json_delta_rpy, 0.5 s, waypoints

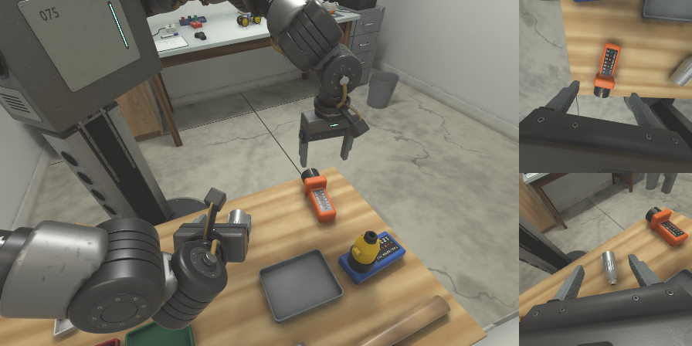R 526 -177 142, -29 77 -57, 94 35 0, 80. L 666 58 156, 0 0 -100, -83 -56 -1, 90. Camera 733 -404 554, -33 63 -70, 91 40 -7

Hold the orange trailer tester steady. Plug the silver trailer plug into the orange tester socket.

{"right": {"position": {"x": 0.5, "y": -0.1, "z": -59.9}, "rotation": {"roll": 0.1, "pitch": 0.1, "yaw": 0.0}}, "left": {"position": {"x": -0.4, "y": -0.4, "z": -59.5}}}
